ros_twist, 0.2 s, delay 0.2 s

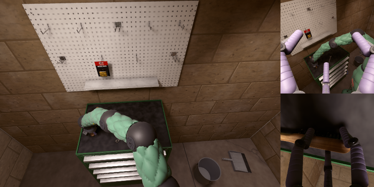R 662 -267 985, 20 -21 -96, -93 26 -25, 59. L 321 82 1723, 18 -98 -7, -92 -19 34, 102. Camera 28 -61 1986, 45 -53 -72, -76 -65 0

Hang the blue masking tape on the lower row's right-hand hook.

right_twist: {linear: {x: 0.000, y: 0.000, z: 0.000}, angular: {x: 0.00, y: 0.00, z: 0.00}}
right_gripper: {position: 0.033}
left_twist: {linear: {x: 0.000, y: 0.000, z: 0.000}, angular: {x: 0.00, y: 0.00, z: 0.00}}
left_gripper: {position: 0.102}
